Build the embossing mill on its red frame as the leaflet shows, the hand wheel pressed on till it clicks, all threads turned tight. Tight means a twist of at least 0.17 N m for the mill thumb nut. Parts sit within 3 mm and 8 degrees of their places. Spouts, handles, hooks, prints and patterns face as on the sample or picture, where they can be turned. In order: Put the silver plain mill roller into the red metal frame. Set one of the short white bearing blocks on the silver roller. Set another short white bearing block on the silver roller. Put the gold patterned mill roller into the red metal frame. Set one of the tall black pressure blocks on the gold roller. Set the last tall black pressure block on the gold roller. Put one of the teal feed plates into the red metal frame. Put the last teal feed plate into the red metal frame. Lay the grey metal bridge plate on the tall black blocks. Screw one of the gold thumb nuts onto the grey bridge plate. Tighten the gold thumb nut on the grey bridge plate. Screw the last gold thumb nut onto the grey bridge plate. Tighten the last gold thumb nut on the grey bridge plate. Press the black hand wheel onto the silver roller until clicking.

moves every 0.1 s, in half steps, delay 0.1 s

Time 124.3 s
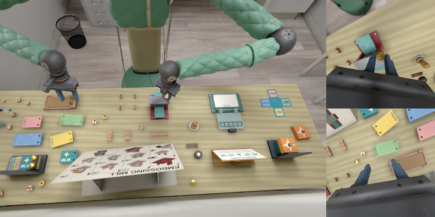C565 R394694352495595469401498511059e290633436 L512706366500600500577500436024e633638400

L500496502500522500500
hold
hold
L502496502500490502510
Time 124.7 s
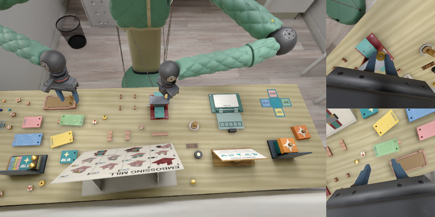C565 R394694352495595469401498511059e290633436 L512706366501600500564499423024e632637399

L500496502498476502508
L500496502498450500500e498508498
L502496502500424500500
L502498502500404502500
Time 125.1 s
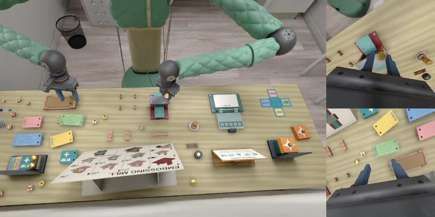C565 R394694352495595469401498511059e290633436 L512706366501600499578499437032e632638400

L502500502500396502500e498520502
L504500502500394502500
L502498502500392500500
L502498502500390500500
